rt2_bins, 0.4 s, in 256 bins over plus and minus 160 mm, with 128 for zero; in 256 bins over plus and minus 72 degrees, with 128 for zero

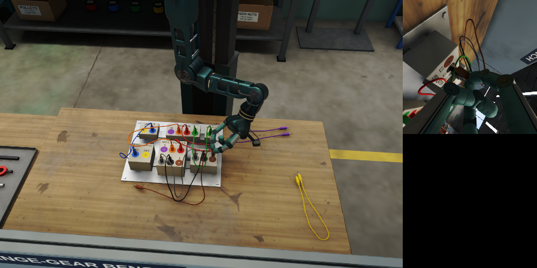R 268 201 959, 85 -38 -37, 33 -17 93, 14, tips 0 29 105, 7 4 149, -7 4 149. Base. Camera 901 438 1866, -58 -27 -77, -42 91 0

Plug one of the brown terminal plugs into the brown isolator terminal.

0 128 128 128 128 128 128 255 128 128 128 128 128 128 128 128 128 128 128 128
